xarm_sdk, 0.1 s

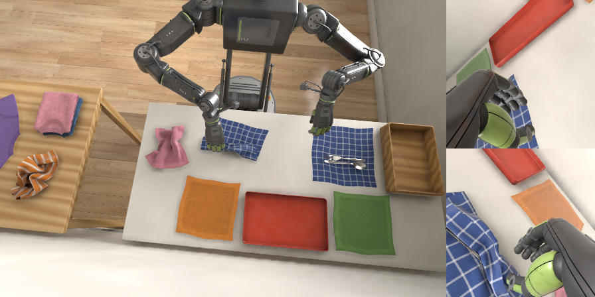R 521 -113 82, -5 -1 -100, 95 32 -5, 30, tips 15 24 124, 21 70 125, 4 69 125, -12 70 122, -28 72 109. L 426 283 131, 0 1 -100, -100 0 0, 30, tips 15 -24 124, 21 -69 125, 4 -70 125, -12 -70 122, -28 -72 109. Base. Camera 869 -60 1125, -29 -3 -96, -10 99 0
right.set_servo_cartesian([521.4, -112.7, 81.9, -177.0, -0.5, 108.5])
right.set_gripper_position(269)
right.move_thumb(14.9, 24.0, 124.2)
right.move_index(20.9, 69.7, 125.3)
right.move_middle(3.8, 69.1, 125.4)
right.move_ring(-12.4, 69.9, 121.5)
right.move_little(-28.0, 71.9, 109.3)
left.set_servo_cartesian([426.5, 282.8, 131.1, -179.8, 0.4, -89.9])
left.set_gripper_position(269)
left.move_thumb(14.6, -24.1, 124.0)
left.move_index(20.7, -69.2, 125.4)
left.move_middle(3.7, -69.8, 125.2)
left.move_ring(-12.4, -69.8, 122.1)
left.move_little(-27.6, -72.1, 108.9)
base.move(0.0, 0.0, 0.0)

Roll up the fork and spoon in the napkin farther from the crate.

right.set_servo_cartesian([516.4, -126.0, 90.8, -179.2, -0.4, 113.7])
right.set_gripper_position(273)
right.move_thumb(14.8, 23.8, 124.1)
right.move_index(21.1, 70.1, 125.6)
right.move_middle(3.9, 69.3, 125.5)
right.move_ring(-12.9, 69.9, 121.1)
right.move_little(-27.9, 72.0, 109.3)
left.set_servo_cartesian([426.5, 282.4, 131.2, -179.9, 0.5, -89.9])
left.set_gripper_position(267)
left.move_thumb(14.5, -24.3, 124.0)
left.move_index(20.6, -69.7, 125.5)
left.move_middle(3.9, -70.5, 125.0)
left.move_ring(-12.4, -69.9, 122.1)
left.move_little(-27.6, -72.2, 108.9)
base.move(-0.1, 0.1, 0.0)
